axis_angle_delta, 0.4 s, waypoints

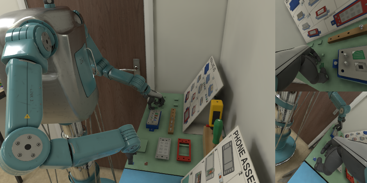R 295 -225 28, 0 1 -100, 19 98 1, 7, tips 18 31 107, 18 63 108, 6 43 74. L 442 193 -5, 2 0 -100, -90 -43 -2, 15, tips 17 -26 106, 17 -67 107, 7 -44 74. Base. Camera 328 -820 624, 1 89 -45, 100 -4 -6

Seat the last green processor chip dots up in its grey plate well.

right position: 0.0 0.0 0.0; gripper: 0.8; thumb: 0.0 0.0 0.0; index: -0.1 0.0 0.0; middle: 0.0 0.0 0.0
left position: 0.0 0.0 -0.1; gripper: 0.7; thumb: 0.1 -0.5 0.1; index: 0.1 0.6 0.0; middle: 0.0 0.0 -0.1
